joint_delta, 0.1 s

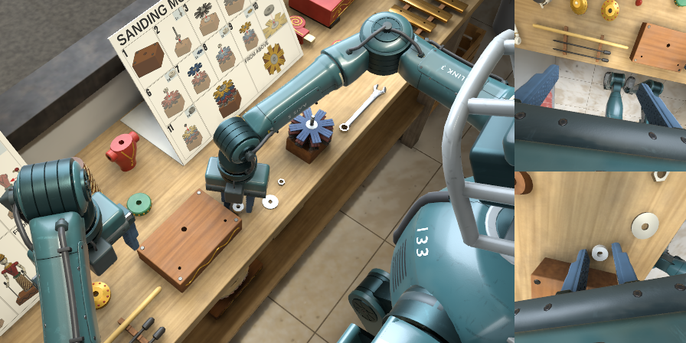R joints 93 7 -106 82 -85 75 -46, 458 25 15, 0 0 -100, -86 -50 0, 33. L joints 111 60 -86 95 103 -111 38, 442 332 254, 0 0 -100, 0 -100 0, 110. Torso joints 254. Base. Camera 93 438 952, 34 -44 -83, -77 -63 2

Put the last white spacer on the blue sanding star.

R497498498497497497499500 B500500500
